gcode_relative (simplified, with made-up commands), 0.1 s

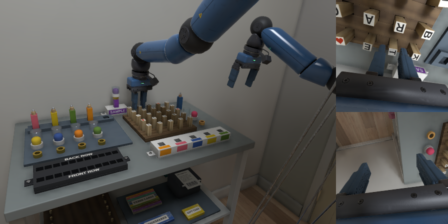R 455 -85 1028, 17 6 -98, -1 100 6, 94. L 662 275 907, 7 1 -100, -8 100 0, 28. Base. Camera -182 630 1255, 79 -47 -38, -49 -87 6

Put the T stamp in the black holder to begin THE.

T2 G91 G1 X0.4 Y0.3 Z-3.2 A-0.4 B-0.2 C0.0 S0.2
